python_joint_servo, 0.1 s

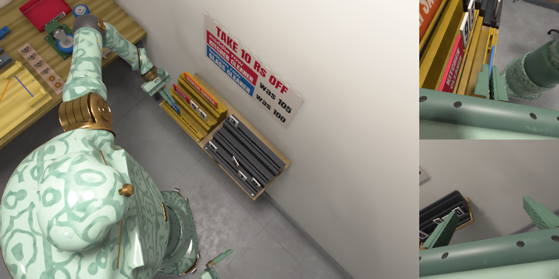R joints -30 48 -26 126 111 28 94, 326 -219 220, 90 32 -29, 28 -94 -18, 110. L joints 16 81 -84 79 -3 52 -167, 232 450 111, 40 -66 -64, -86 -51 0, 4. Torso joints 544. Base. Camera 250 -129 1373, 7 29 -95, 97 -23 0
right.servo_j([-0.519, 0.843, -0.456, 2.191, 1.931, 0.481, 1.649])
right.gripper.move(0.110)
left.servo_j([0.276, 1.416, -1.467, 1.374, -0.048, 0.913, -2.911])
left.gripper.move(0.004)
torso.move(0.544)
base.move(0.000, 0.000, 0.000)

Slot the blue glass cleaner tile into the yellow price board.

right.servo_j([-0.521, 0.838, -0.454, 2.186, 1.924, 0.476, 1.655])
left.servo_j([0.343, 1.382, -1.562, 1.329, -0.014, 0.924, -2.947])
left.gripper.move(0.000)
torso.move(0.545)
